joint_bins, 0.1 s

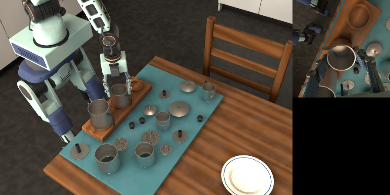R joints 15 30 20 138 -37 17 -94, 347 16 114, 0 -1 -100, 74 68 -1, 69. Torso joints 410. Base. Camera 1032 -655 1090, -43 53 -74, 82 57 -7

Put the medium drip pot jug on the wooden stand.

128 128 128 128 128 128 128 152 128 128 128 128
